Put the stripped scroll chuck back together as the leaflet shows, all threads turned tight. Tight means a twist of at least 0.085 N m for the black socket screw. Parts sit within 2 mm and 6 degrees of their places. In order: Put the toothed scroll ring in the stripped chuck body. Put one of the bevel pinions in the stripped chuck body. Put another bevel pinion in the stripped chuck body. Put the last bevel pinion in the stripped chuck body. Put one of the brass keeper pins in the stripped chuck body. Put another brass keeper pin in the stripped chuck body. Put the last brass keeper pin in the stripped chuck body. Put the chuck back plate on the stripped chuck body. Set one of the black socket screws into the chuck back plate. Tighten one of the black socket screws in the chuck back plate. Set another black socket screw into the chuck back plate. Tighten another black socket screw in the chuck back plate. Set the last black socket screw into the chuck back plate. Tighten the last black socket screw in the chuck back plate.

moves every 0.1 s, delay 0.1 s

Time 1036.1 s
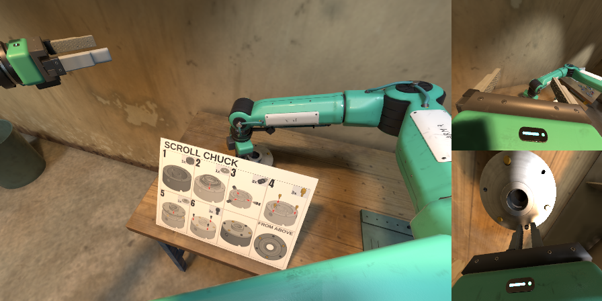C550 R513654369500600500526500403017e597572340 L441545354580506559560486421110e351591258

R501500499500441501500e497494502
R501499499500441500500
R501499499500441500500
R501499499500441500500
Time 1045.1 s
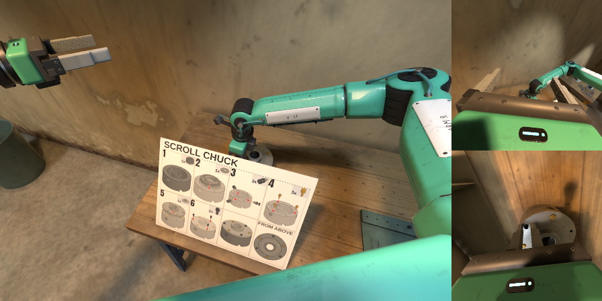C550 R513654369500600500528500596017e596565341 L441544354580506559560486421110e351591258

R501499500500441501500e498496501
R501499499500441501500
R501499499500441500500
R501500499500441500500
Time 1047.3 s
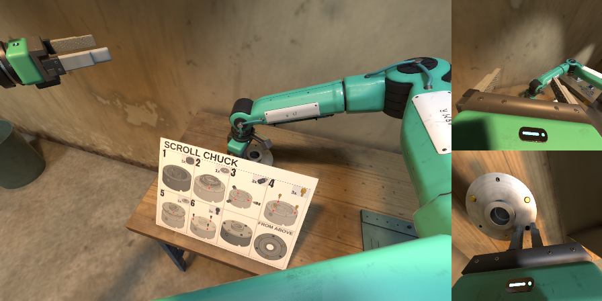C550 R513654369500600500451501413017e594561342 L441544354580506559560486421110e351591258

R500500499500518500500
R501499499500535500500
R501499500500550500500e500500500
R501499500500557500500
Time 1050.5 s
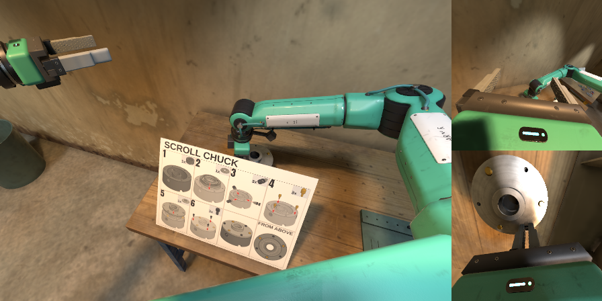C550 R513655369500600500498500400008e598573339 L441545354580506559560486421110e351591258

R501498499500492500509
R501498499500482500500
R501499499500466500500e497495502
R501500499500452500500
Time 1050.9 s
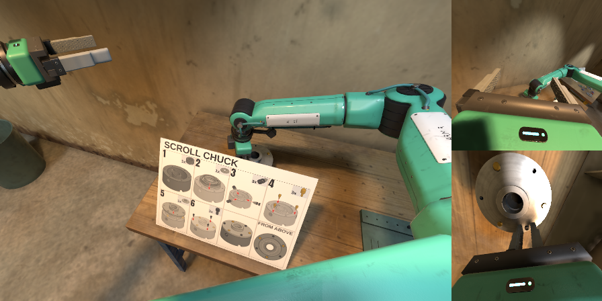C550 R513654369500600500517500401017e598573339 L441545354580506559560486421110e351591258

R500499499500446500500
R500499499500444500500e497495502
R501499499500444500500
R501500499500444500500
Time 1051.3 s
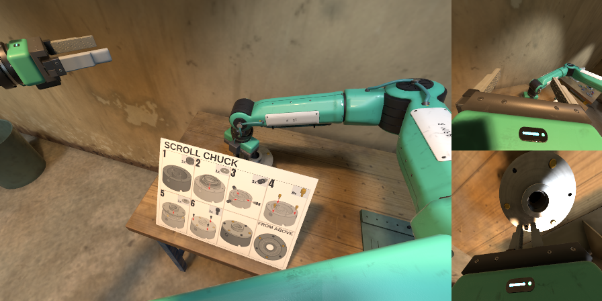C550 R513654369500600500582500443017e597570340 L441545354580506559560486421110e351591258

R501499499500444501500e497494502
R501499499500444501500
R501499499500443500500
R500499499500443500500
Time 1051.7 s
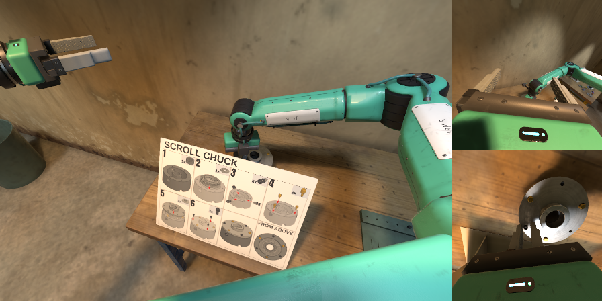C550 R513654369500600500598500522017e597568341 L441545354580506559560486421110e351591258

R500499500500444501500
R501499500500444501500e496495502
R501499499500444500500
R500499499500444500500
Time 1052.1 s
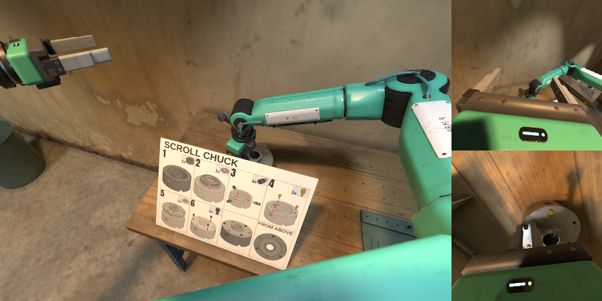C550 R513654369500600500549500587017e596566341 L441545354580506559560486421110e351591258

R501500498500444500500
R501499499500444501500
R501499499500444501500e498496501
R501499499500444500500
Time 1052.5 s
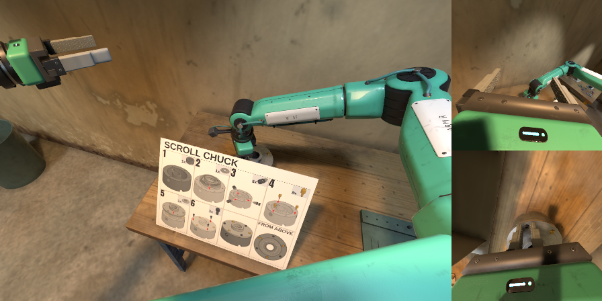C550 R513654369500600500470500595017e596565341 L441545354580506559560486421110e351591258

R500498499500443500500
R501499499500443500500
R501499500500444500500e496495502
R501500499500444500500
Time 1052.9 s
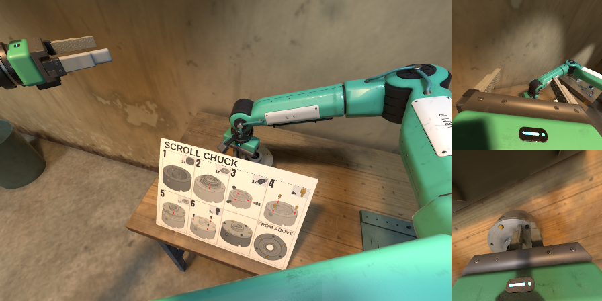C550 R513654369500600500414500550017e595564342 L441545354580506559560486421110e351591258

R500499499499444500500
R501499499499444500500
R501499499500444501500
R501499499500447501500e497498501
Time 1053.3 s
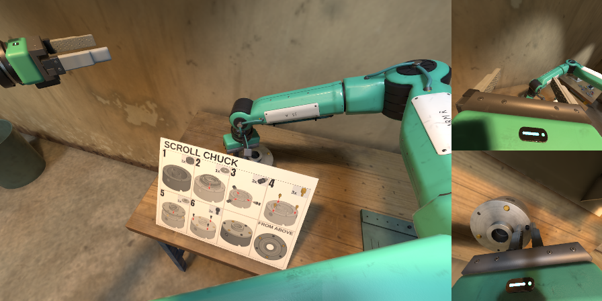C550 R513654369500600500404500471017e594562342 L441544354580506559560486421110e351591258

R501499499500466500500
hold
hold
hold
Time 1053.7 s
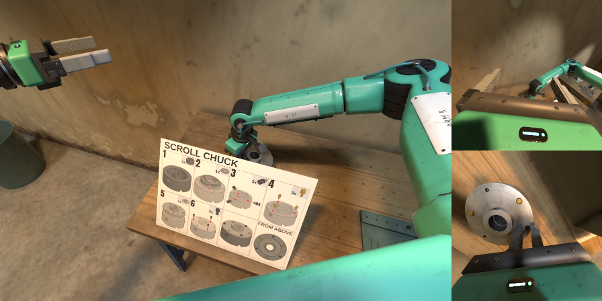C550 R513655369500600500431500428017e594561342 L441545354580506559560486421110e351591258

R500500499500508500483
R500500499500518500500
R501500500501535500500
R501500500501549500500
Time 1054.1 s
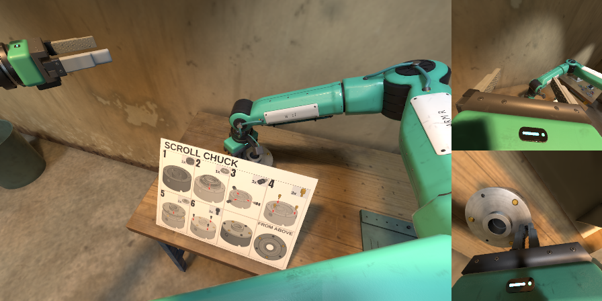C550 R513655369500600500419500442008e594562342 L441545354580506559560486421110e351591258

R502500500500556500500e500502500
R502500500500558500500
R502500500500558499500
R502500500500558499500
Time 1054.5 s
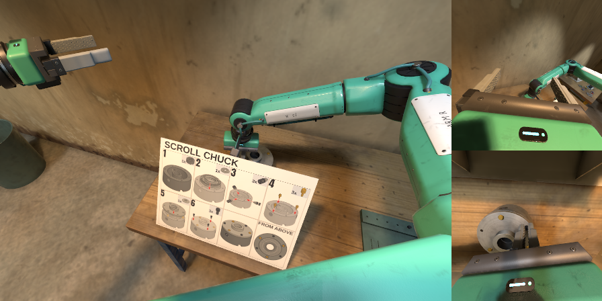C550 R513654369500600500400500509008e595562342 L441545354580506559560486421110e351591258

R502500500501558499500
R503500500501558499500e500501500
R503500500500558500500
R503500500500558500500
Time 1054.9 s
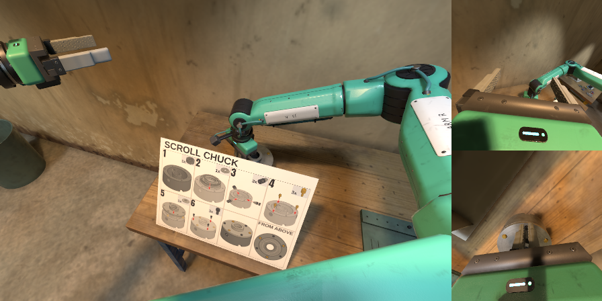C550 R513654369500600500450500586008e595564342 L441544354580506559560486421110e351591258

R503500500500558499500
R503500499500558499500
R503500499500557499500e499503500
R503500499500553499500
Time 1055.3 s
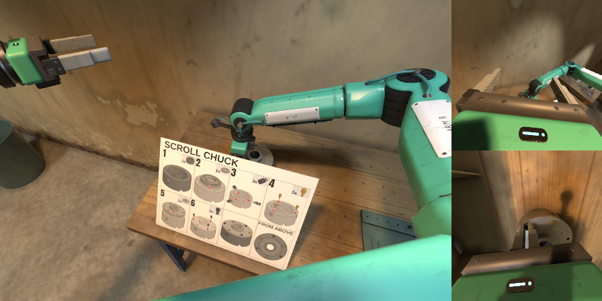C550 R513654369499600500532500595008e596566341 L441544354580506559560486421110e351591258

R503500499500535499500
hold
hold
hold
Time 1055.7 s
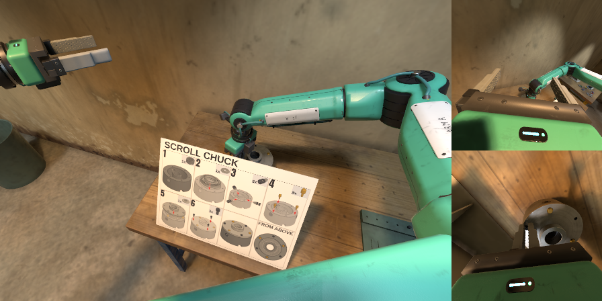C550 R513654369500600500566500575008e596567341 L441545354580506559560486421110e351591258

R503500499500523499500
R503500499500545499500
R502500499500555500500
R502500500500555500500e499503500
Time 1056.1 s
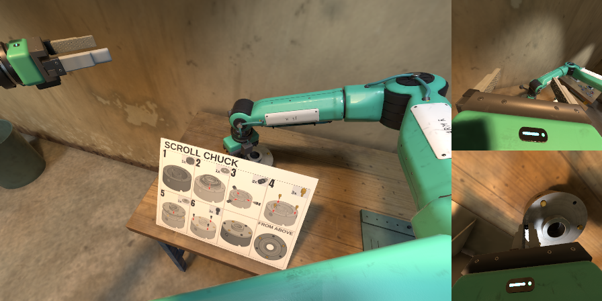C550 R513654369500600500591500542009e597568341 L441545354580506559560486421110e351591258

R502500500500555500500
R502500500500555499500
R502500499500555499500
R502500499500551499500
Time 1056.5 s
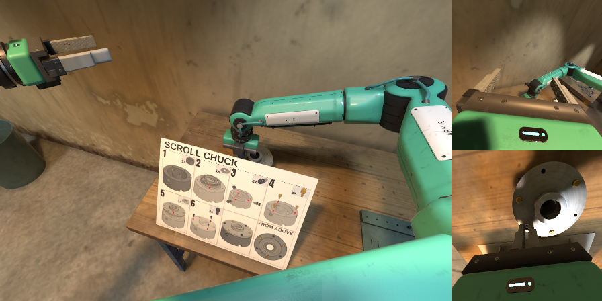C550 R513655369500600500593500463008e597569340 L441545354580506559560486421110e351591258

R502500499500533500500
hold
hold
hold
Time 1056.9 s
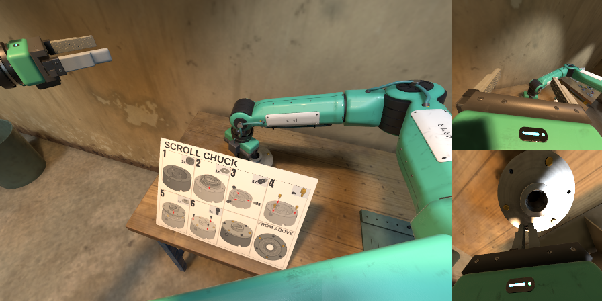C550 R513655369500600500572500430008e598571340 L441545354580506559560486421110e351591258

R501500499500500499511
hold
R501500499
hold
hold
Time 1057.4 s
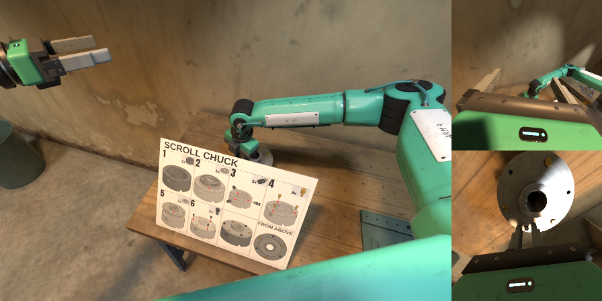C550 R513655369500600500572500430019e597571340 L441545354580506559560486421110e351591258

hold
R501497499
R501495499
R501491499
R502486498500499500500
R507482496500498500500
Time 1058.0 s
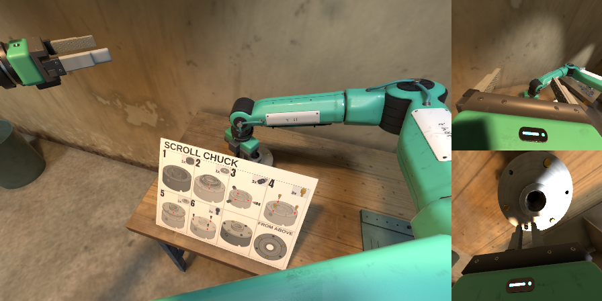C550 R513653369501600500572500430019e598570340 L441545354580506559560486421110e351591258

R515482493500496501500
R525485489500494501500
R537491484500492500500
R545495481500490500500
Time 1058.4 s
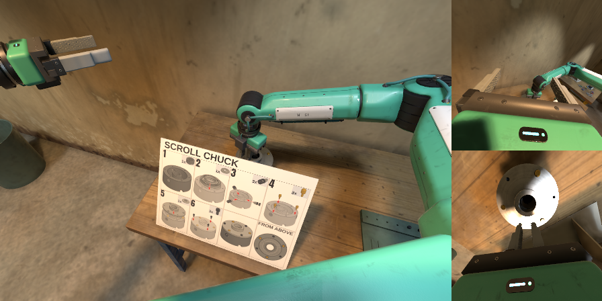C550 R519646366500600500576500435019e605567337 L441545354580506559560486421110e351591258

R549498479500489500500
R550500478500489500500
R550503478500489500500
R550504478499489500500
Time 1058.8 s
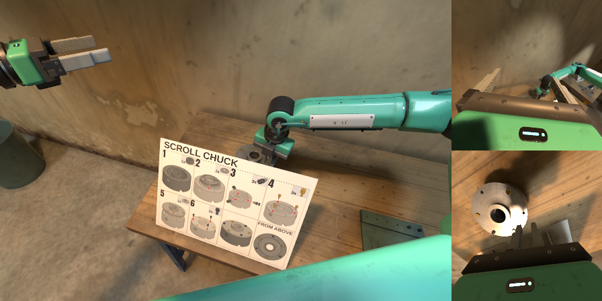C550 R539645358500600501585501447019e623565326 L441545354580506559560486421110e351591258

R550504478499489500500
R550504478500489500500
R550504478500489500500
R550504478500489500500
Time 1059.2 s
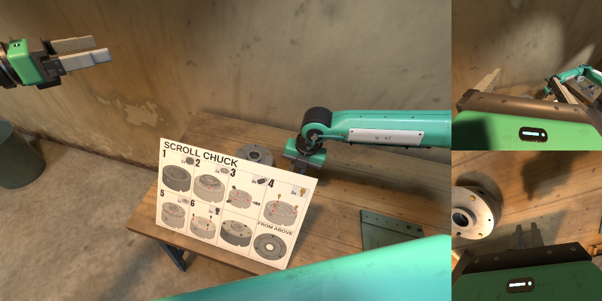C550 R560647349500600500592501462019e640564309 L441545354580506559560486421110e351591258

R550504478500489500500
R550504478500489499500
R549504478500489500500
R549504479500489500500
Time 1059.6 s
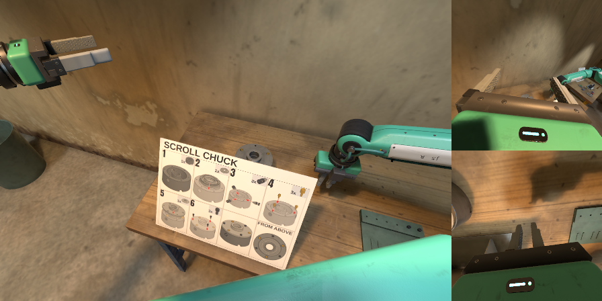C550 R582649341500600500597500478019e652562288 L441545354580507559560486421110e350591258

R550503479500489500500
R550503478500489500500
R550504478500489500500
R549504479500489500500
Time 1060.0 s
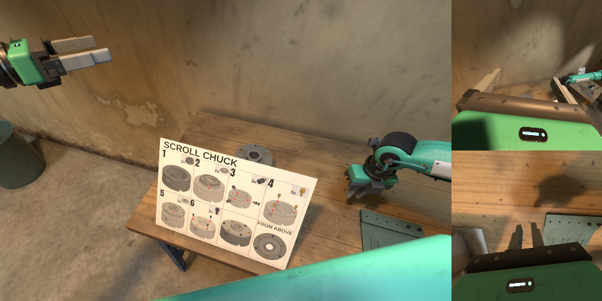C550 R603651332499600500600501494019e659558267 L441545354580507559560486421110e350591259

R549505479500489500500
R549506479500489499500
R549507478500489499500
R546509480500489500500
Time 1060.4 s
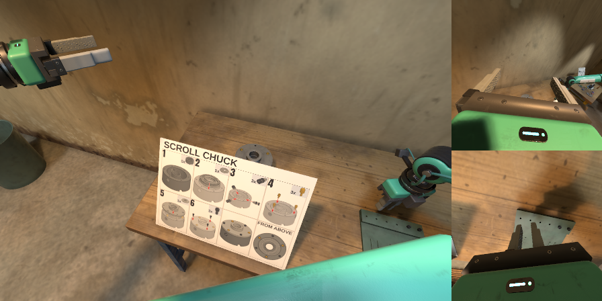C550 R625654323500600500599500510019e661553250 L441545354580507559560486421110e350591259

R542512482501490500500
R533514486501492500500
R523514489500494500500
R513511494500496500500
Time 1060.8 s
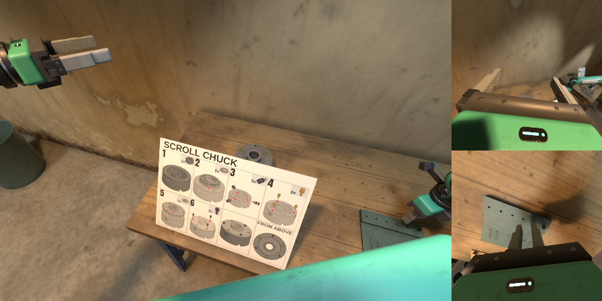C550 R641658316500600500597500523019e660549241 L441545354580507559560486421110e350591259

R505506496
R501502498500499499500
hold
hold
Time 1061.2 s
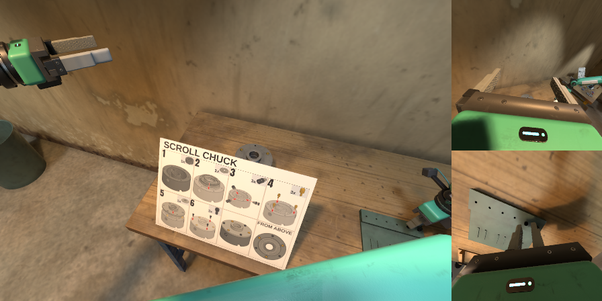C550 R646662314499600500596501528019e660549242 L441545354580507559560486421110e350591259

hold
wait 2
R499501499
R499503500
R499506500
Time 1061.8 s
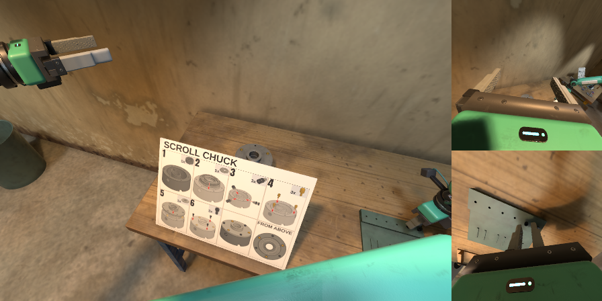C550 R646663314500600500596500529019e660549242 L441545354580507559560486421110e350591259

R499509499
R499510499
R499507499
R499503499
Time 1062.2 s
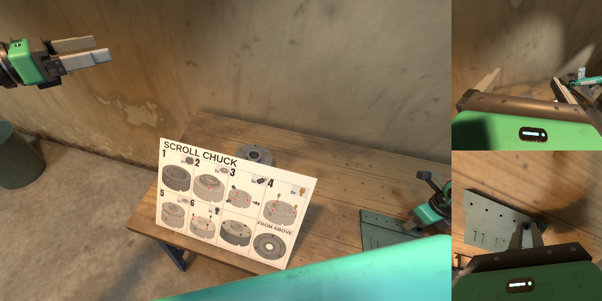C550 R646667314500600500596500529019e660550245 L441545354580507559560486421110e350591259

hold
R500499499500500500481
R500499499
hold
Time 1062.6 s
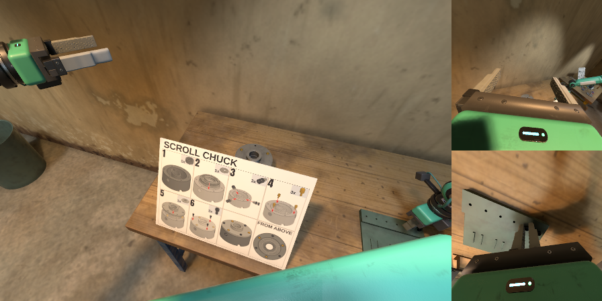C550 R646668314500600500596500529009e660550246 L441545354580507559560486421110e350591259

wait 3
R499498499
R499495499
R499490499
R497483501500498500500
R491477505500496500500
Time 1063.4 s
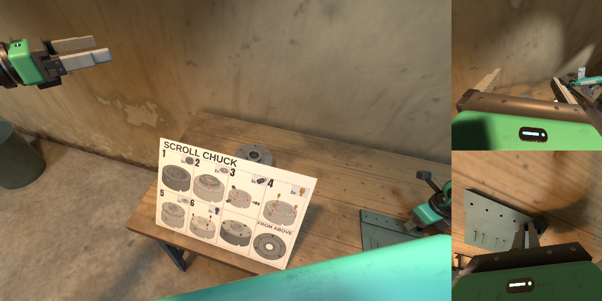C550 R646666314500600500596500529009e660550245 L441545354580507559560486421110e350591259

R482474510500493500500
R472476516500490500500
R463481523500488500500
R457485527500488500500
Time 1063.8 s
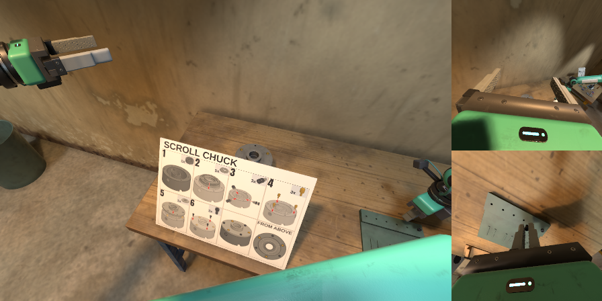C550 R639656319500600500592500538009e660549244 L441545354580507559560486421110e350591259

R454489528500487500500
R454491528500487500500
R454492528500487500500
R454493529500487500500
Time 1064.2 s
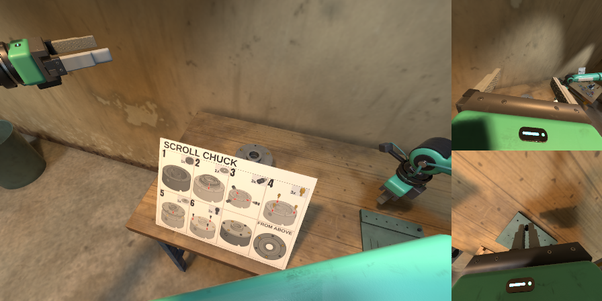C550 R620651331500600499584500555009e660554258 L441545354580507559560486421110e350591259

R454494529500487501500
R453494529500487501500
R453494528501487500500
R454494528501487500500
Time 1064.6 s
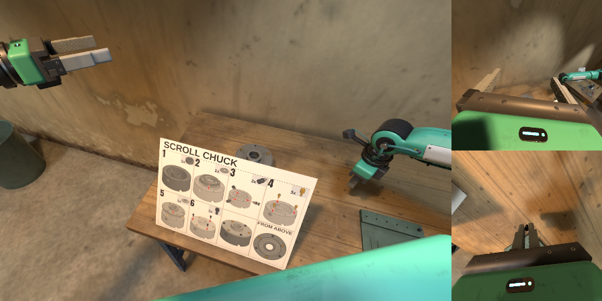C550 R600649344500600499572501570009e656561277 L441545354580507559560486421110e350591259

R454494529500486500500
R454494529500486500500
R453494529501487500500
R453494529501487500500
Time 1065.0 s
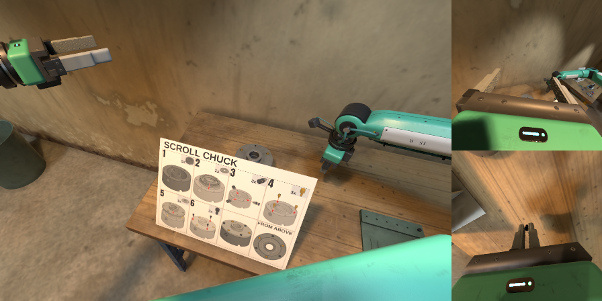C550 R580647356500600499556501583009e648567297 L441545354580507559560486421110e350591258

R454494528500487500500
R454494528500487500500
R454494529500487500500
R454495529501487501500
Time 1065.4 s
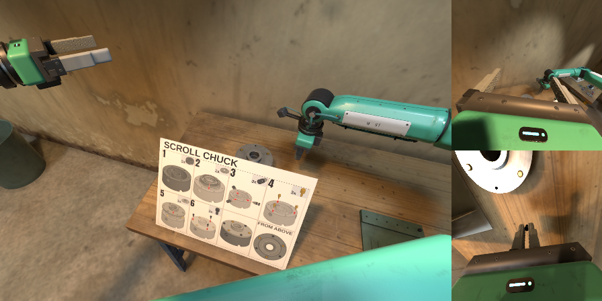C550 R561645369500600499539501592009e634571315 L441545354580507559560486421110e351591258

R454496529501487501500
R456498528501487500500
R459500526500488500500
R466503520500490500500
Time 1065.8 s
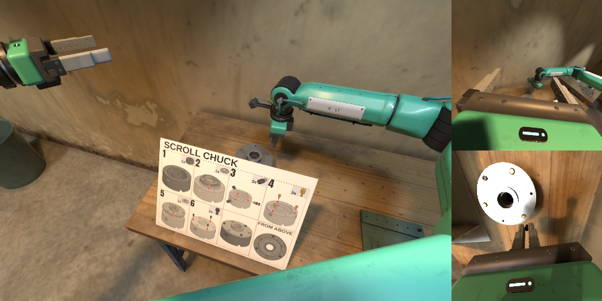C550 R541644381500600499521501598009e617574329 L441545354580507559560486421110e351591258

R475506515501493500500
R486506509501495501500
R494504503
R499502500
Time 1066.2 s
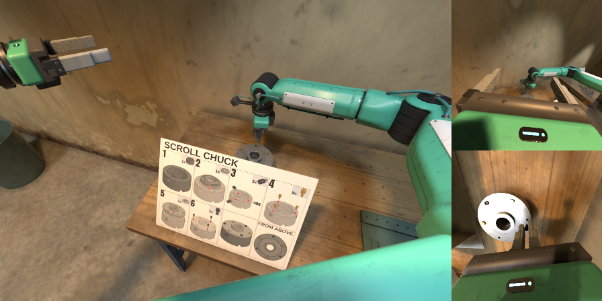C550 R530646389500600499509501600009e605576335 L441545354580506559560486421110e351591258

R500501499
hold
hold
hold
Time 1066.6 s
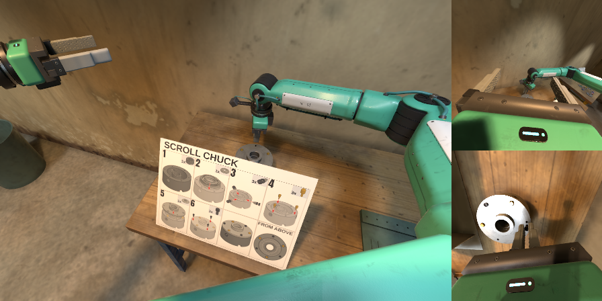C550 R529647389500600499509501600009e605576336 L441545354580506559560486421110e351591258

hold
R501500499
R501502499
R501504499
R501504498
R501504498
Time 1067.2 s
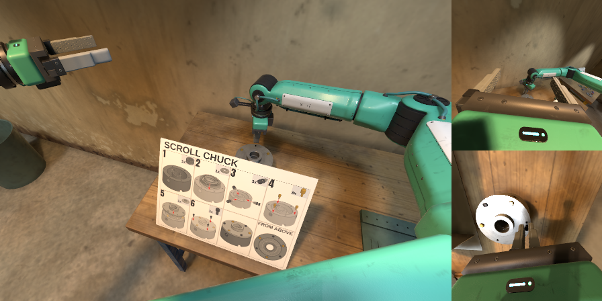C550 R529648389500600499509501600009e605577336 L441545354580506559560486421110e351591258

R501504498
R501504499
R501504499
R501504499
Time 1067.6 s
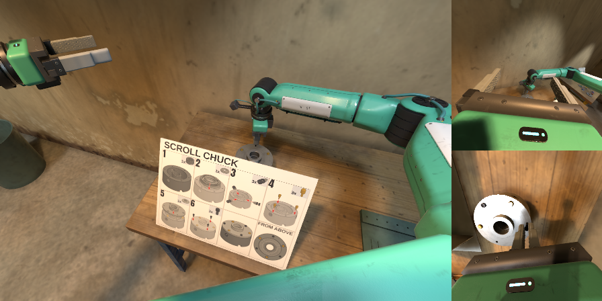C550 R529650389500600499509501600009e605578335 L441545354580506559560486421110e351591258

R500504499
R500504499
R500505498
R501505498
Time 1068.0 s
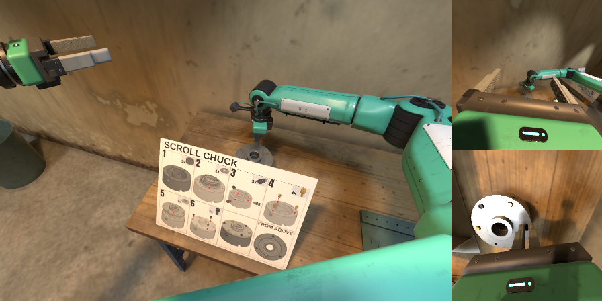C550 R529652389500600499509501600009e604579335 L441545354580506559560486421110e351591258

R501504499
R501504499
R500504499
R500499499
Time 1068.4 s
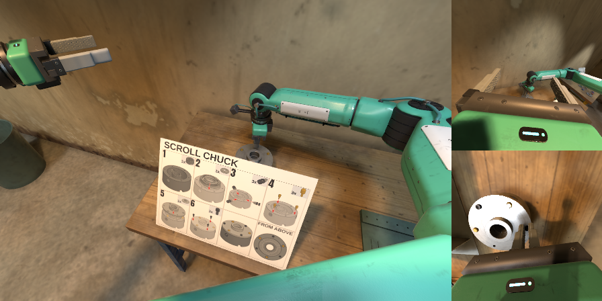C550 R530654388500600499509501600009e604580335 L441545354580507559560486421110e351591258

hold
hold
hold
hold
R500499499500524500500
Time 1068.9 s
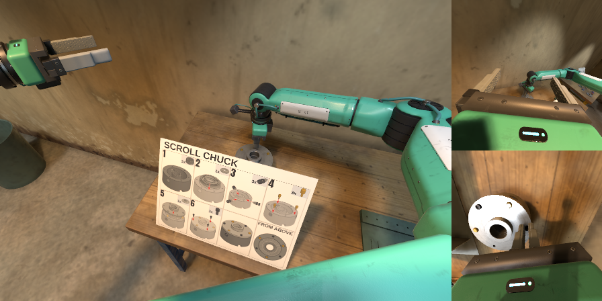C550 R530654388500600499509501600009e604580335 L441545354580507559560486421110e351591258

R501499499500547500500
R501499499500557499500
R501499499499558499500
R501499499500558499500
